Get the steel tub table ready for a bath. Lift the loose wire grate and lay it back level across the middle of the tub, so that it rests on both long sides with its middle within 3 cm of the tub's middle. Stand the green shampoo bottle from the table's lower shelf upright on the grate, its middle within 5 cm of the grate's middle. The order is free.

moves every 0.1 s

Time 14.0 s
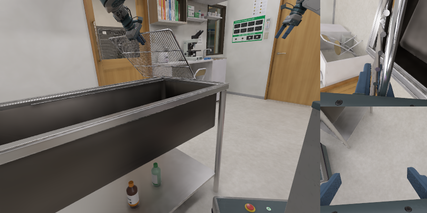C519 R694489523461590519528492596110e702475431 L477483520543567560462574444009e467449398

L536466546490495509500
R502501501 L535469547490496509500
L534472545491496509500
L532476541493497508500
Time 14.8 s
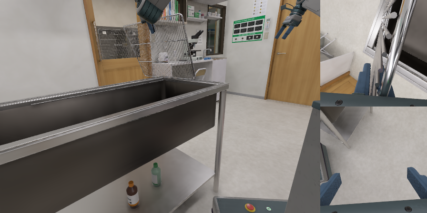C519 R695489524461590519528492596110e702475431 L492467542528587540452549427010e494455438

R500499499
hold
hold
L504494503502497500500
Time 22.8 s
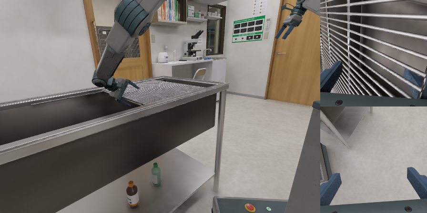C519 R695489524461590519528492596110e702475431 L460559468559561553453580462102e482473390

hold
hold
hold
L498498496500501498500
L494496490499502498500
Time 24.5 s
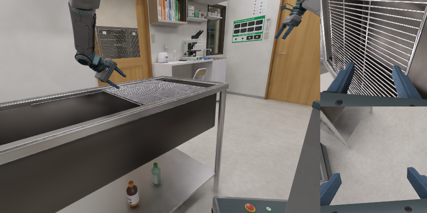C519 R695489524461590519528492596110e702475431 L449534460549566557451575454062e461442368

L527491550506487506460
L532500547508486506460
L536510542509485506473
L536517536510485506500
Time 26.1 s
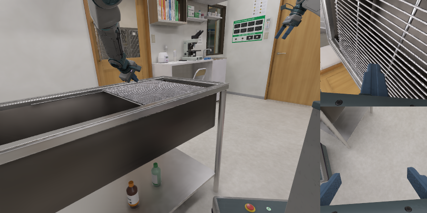C519 R695489524461590519528492596110e702475431 L464538483524561575455576453000e468455367

L501497509504492496500
L502496518506485493500
L502495527508478489500
L502494534511471484500
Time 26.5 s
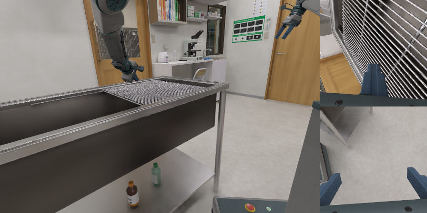C519 R694489524461590519528492596110e702475431 L464538488518555582468581452000e471460367

L503494539513465479500
L504495541513460475500
L507497542513456470500
L513500540513453466500
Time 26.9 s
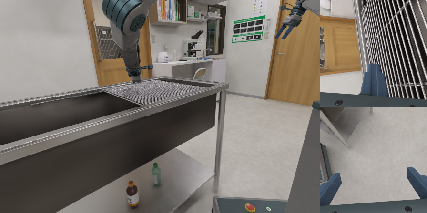C519 R694489524461590519528492596110e702475431 L465536502492541591511591460000e482474371

L520503538513451462500
L530507535511450459500
L540509533509451456500
L552511530507453455500
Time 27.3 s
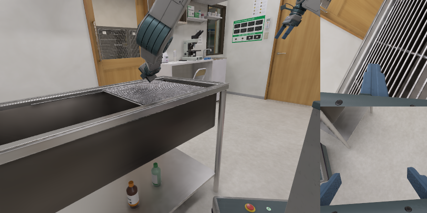C519 R694489524461590519528492596110e702475431 L472539515460539583564576495000e501490383

L564510528505456455500
L575508526502460456500
L583504523499464458500
L586499520497469462500
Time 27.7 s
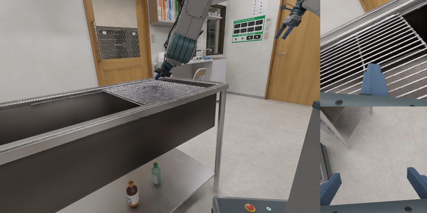C519 R695489524461590519528492596110e702475431 L491542524449556565586540532000e523498400

L585494516496474466500
L579490512495480471500
L569488509495484477500
L554489506495489482500
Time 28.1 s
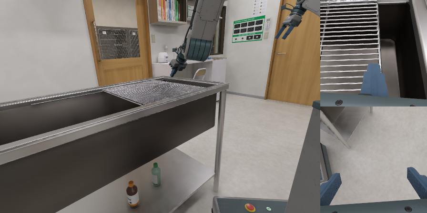C519 R695490524461590519528492596110e702475431 L519541530458577549582509557000e540497413

L538491503496493488500
L521494501498496493500
hold
hold
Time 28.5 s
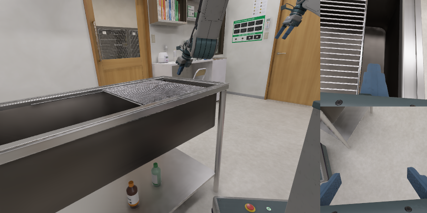C519 R695490524461590519528492596110e702475431 L532538532465584542577500564000e545496418

hold
hold
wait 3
L499499500
L498499500
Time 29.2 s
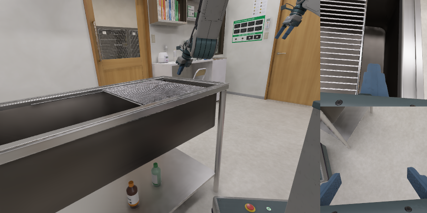C519 R695490524461590519528492596110e702475431 L532538532465584542577500564000e545496418

hold
hold
hold
L501515499
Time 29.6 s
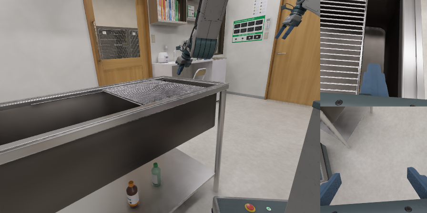C519 R695489524461590519528492596110e702475431 L531538532465584542577500564000e545496418

L501532499
L501545499
L500547499
L496540496
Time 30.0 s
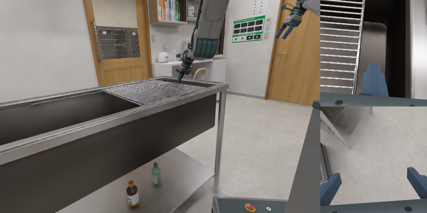C519 R695489524461590519528492596110e702475431 L531553532465584542577500564000e547496419

L492531492
L485517486
L479508482
L472501477
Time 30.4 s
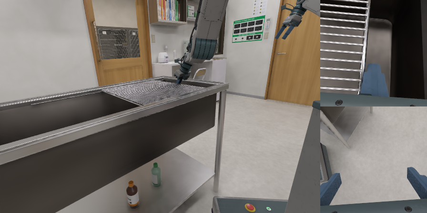C519 R695490524461590519528492596110e702475431 L527559528465584542577500564000e544497416

L464500472
L457500466
L452500462
L449500460
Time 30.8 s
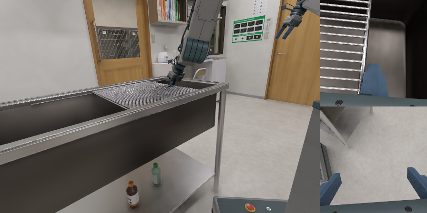C519 R695490524461590519528492596110e702475431 L514559518465584542577500564000e534499406

L448500459
L448500459
L448500459
L448500460
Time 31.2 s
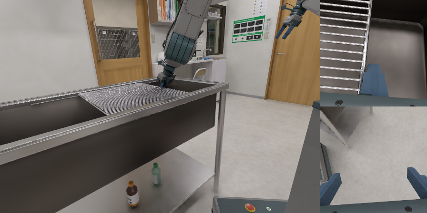C519 R695490524461590519528492596110e702475431 L498559504466584542577499564000e519497393

L448500460
L448500459
L449500459
L455500463
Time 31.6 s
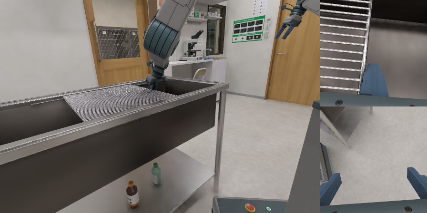C519 R695490524461590519528492596110e702475431 L482559491466584542577499564000e503491381

L462500470
L472500478
L481499485
L492493493
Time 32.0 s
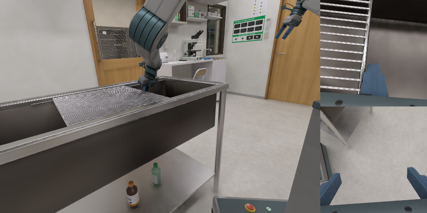C519 R695489524461590519528492596110e702475431 L473559484466584542577499564000e494485375

L502485500
L508469505
L513456505500500500511
L519452492500501501500
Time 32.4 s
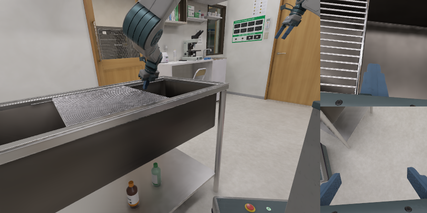C519 R694489524461590519528492596110e702475431 L475549486465584542577500564000e491483374

L526457475499501501522
L533468460
L536476452498501500519
L538484448
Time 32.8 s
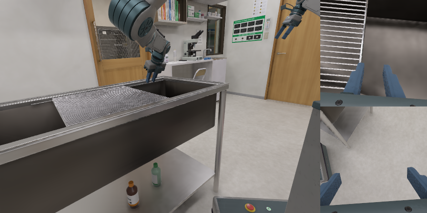C519 R695489524461590519528492596110e702475431 L486539474465584541578501563031e485477365

L539489447499501500509
L539494446
L539496446500500500509
L538498445
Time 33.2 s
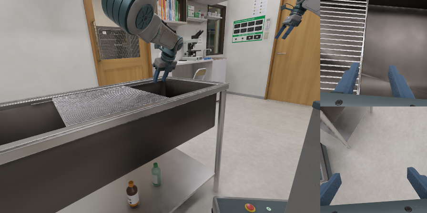C519 R695489524461590519528492596110e702475431 L499537456466584541578502562049e486474352

L537499445500499499509
L536500444499500498500
L536500444499500497509
L536502444498500497500
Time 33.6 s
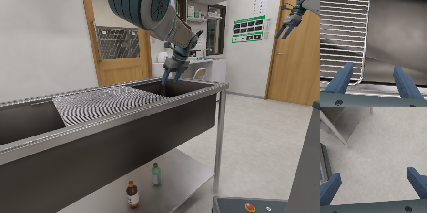C519 R695489524461590519528492596110e702475431 L512537438467585541578500562067e494475336

L535504444497500497512
L535506444496499497500
L534510444496499497517
L532519448496498497500
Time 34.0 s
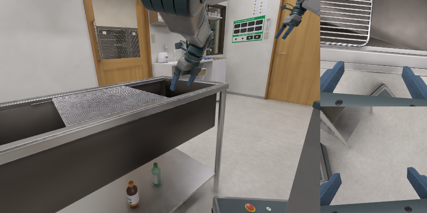C519 R695489524461590519528492596110e702475431 L524540420470588537578500563096e509475318

L527526454497498498500
L519522469
hold
hold
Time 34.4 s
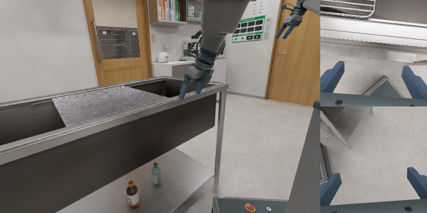C519 R695489524461590519528492596110e702475431 L530546410471589535577500564096e526474307

hold
hold
hold
R500499498 L500500498
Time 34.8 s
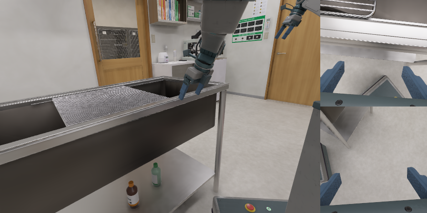C519 R695489524461590519528492596110e702475431 L530546410471589535577500564096e526474306

R500502498e500503500 L500502499e500504501
R500505499e500506501 L500506499e500508501
R500510499e500511501 L500510500e500512501
R500513500e500515501 L500514499e500516501
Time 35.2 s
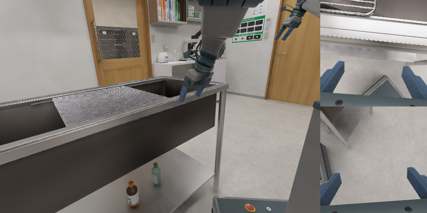C519 R695492524461590519528492596110e702477431 L530549410471589535577500564096e526476306

R500518499e500519501 L500518499e500520501
R500521499e500523501 L500522499e500524501
R500525499e500526500 L500526499e501527501
R500529499e499528499 L500529499e502529501
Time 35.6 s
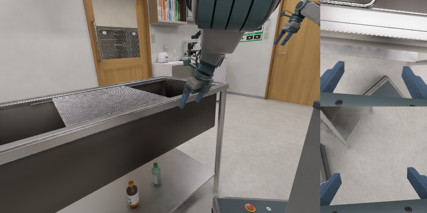C519 R695499524461590519528492596110e702484431 L530556410471589534577500564096e526483306

R500532499e499529499 L500533499e503530501
R500532499e499529499 L500532499e502530501
R500530499e499529499 L500530500e501530501
R499527499e500528500 L500527499e500529501
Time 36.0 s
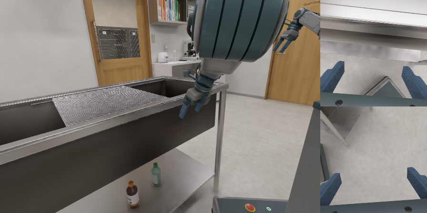C519 R695511524461590519528492596110e702494431 L530568410471589535577500564096e527493306

R499526499e500528500 L500526499e500528501
R499525499e500527500 L500526499e500528501
R500526499e500527500 L499527499e500528501
R500527499e500527500 L500528499e500528501
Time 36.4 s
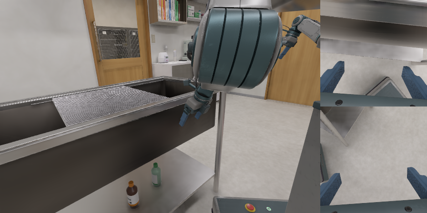C519 R695520524461590519528492596110e702503431 L530577410471589535577500564096e527502306

R500526499e500527500 L500526499e500528501
R500526499e500527500 L500527499e501528501
R500525499e500527500 L500526499e500528501
R500525499e500527500 L500526499e500528501
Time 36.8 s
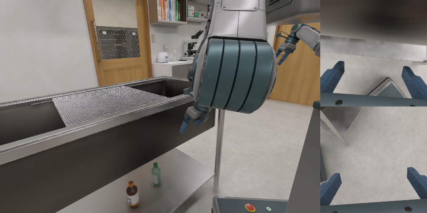C519 R695529524461590519528492596110e702512431 L530586410471589535577500564096e527511306

R500526499e500527500 L500526500e500528501
R500526499e500527500 L500526499e500528501
R500525499e500527500 L500526499e500528501
R500526499e500528500 L500527499e500528501
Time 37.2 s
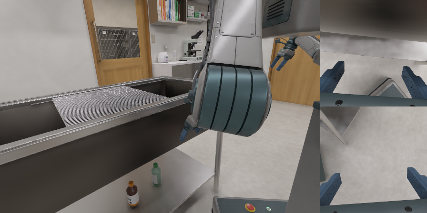C519 R695538524461590519528492596110e702521431 L530595410471589534577500564096e527520306

R500526499e500527500 L500526499e500528501
R500526499e500527500 L500526500e500528501
R500527499e500527500 L500527500e500528501
R500526499e500527500 L500526500e500528501
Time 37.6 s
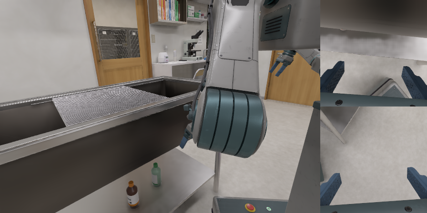C519 R695548524461590519528492596110e702530431 L530605410471589535577500564096e527529307

R500525499e500527500 L500525499e500527500
R500525499e500527500 L500526499e500527500
R500524499e500527500 L499525499e500527500
R500525499e500527500 L499526499e500528501
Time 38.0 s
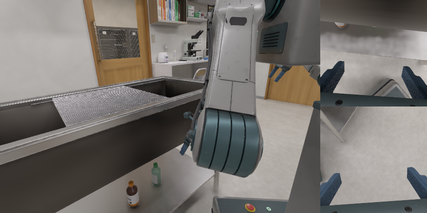C519 R695556524461590519528492596110e702539431 L530613410471589535577500564096e527538306

R500526499e500527500 L500526499e500528501
R500526499e500527500 L500527499e501528501
R500526499e500527500 L500527499e501528501
R500525499e500527500 L500526500e500528501
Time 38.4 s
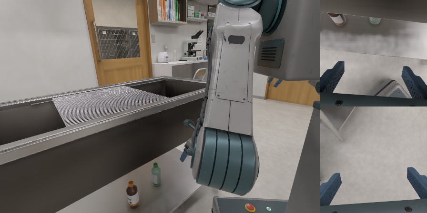C519 R695566524461590519528492596110e702549431 L530623410471589534577500564096e527548306

R500526499e500527500 L500526500e500528501
R500526499e500527500 L500526500e500528501
R500526500e500527501 L500526499e500527500
R500527499e499527500 L500527499e500528500
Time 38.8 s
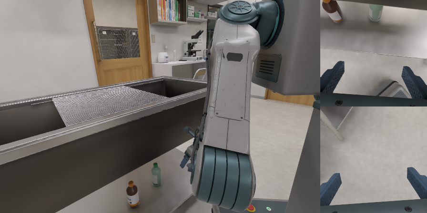C519 R695575524461590519528492596110e702558431 L530632410471589535577500564096e527557307

R499526499e499527501 L500526499e500528500
R499526499e499527500 L500526500e500528501
R499524499e500526501 L500525500e500527501
R500522500e500525501 L500523500e499526500
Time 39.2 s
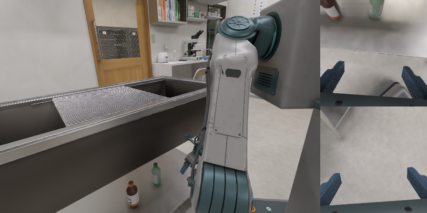C519 R695584524461590519528492596110e702567431 L530641410471589535577500564096e527566307

R500518500e501524502 L500520499e498525500
R500514499e501520502 L500515499e498521500
R500510499e500514501 L500511499e499515500
R500506499 Le500509501
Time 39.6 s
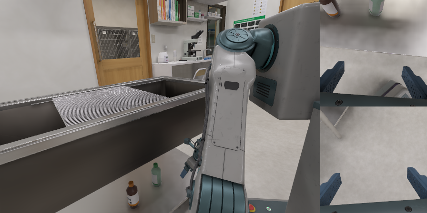C519 R695589524461590519528492596110e702574431 L530646410471589535577500564096e526573306

hold
hold
hold
L496519506503497502504
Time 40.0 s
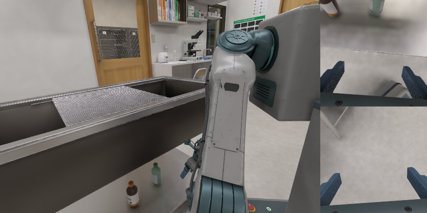C519 R695589524461590519528492596110e702575432 L530646410471589535577500564096e526574306

L492537514506495505500
L487547525508493507500
L482546534509494508500
L478541540509494508500
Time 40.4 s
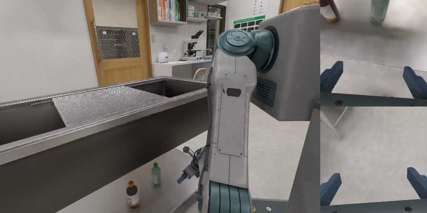C519 R695589524461590519528492596110e702575431 L525661419461583539572501570100e532582312

L475538544509495508500
L474535546508495507500
L473533547507495507500
L472533546506495506500
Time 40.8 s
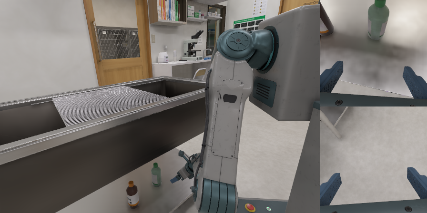C519 R695589524461590519528492596110e702575431 L516674434451576544567500574100e533591327

L472533545505495506500
L472533545505495506500
L473531543505495506500
L481521531504497504500
